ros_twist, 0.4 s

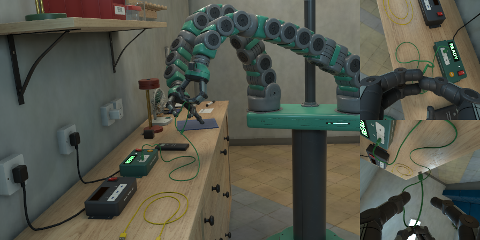R 683 -381 971, 74 40 -54, -64 66 -39, 67, tips 0 -24 146, 12 96 134, -12 24 147. L 748 -319 1030, 47 -18 -86, -8 -98 16, 0, tips 0 7 128, 12 -4 130, -12 -5 130. Camera 1986 240 1279, -88 -42 -22, -42 91 -8

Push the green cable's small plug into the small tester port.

right_twist: {linear: {x: -0.004, y: 0.012, z: -0.047}, angular: {x: -0.23, y: -0.39, z: -0.29}}
right_gripper: {position: 0.067}
right_thumb: {thumb_x: 0.000, thumb_y: 0.000, thumb_z: 0.000}
right_index: {index_x: 0.000, index_y: 0.000, index_z: 0.000}
right_middle: {middle_x: 0.000, middle_y: 0.000, middle_z: 0.000}
left_twist: {linear: {x: -0.025, y: 0.031, z: 0.006}, angular: {x: -0.06, y: -0.08, z: 0.79}}
left_gripper: {position: 0.000}
left_thumb: {thumb_x: 0.000, thumb_y: 0.000, thumb_z: 0.000}
left_index: {index_x: 0.000, index_y: 0.000, index_z: 0.000}
left_middle: {middle_x: 0.000, middle_y: 0.000, middle_z: 0.000}
